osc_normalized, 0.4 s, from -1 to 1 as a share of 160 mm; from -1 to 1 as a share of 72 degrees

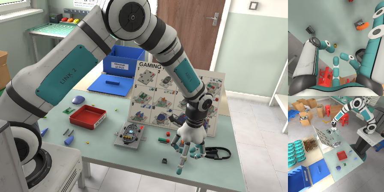R 432 -411 39, 0 0 -100, 8 -100 0, 22, tips 0 -19 132, 112 -36 129, 11 15 133, -11 15 132, -105 -34 136. Base. Camera -242 -345 659, 85 16 -50, 22 -97 7

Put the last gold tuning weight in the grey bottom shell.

[-0.004, 0.016, 0.000, 0.001, 0.002, -0.415, 0.72, 0.000, 0.000, 0.000, 0.000, 0.000, 0.000, 0.000, 0.000, 0.000, 0.000, 0.000, 0.000, 0.000, 0.000, 0.000, 0.000, 0.000, 0.000]
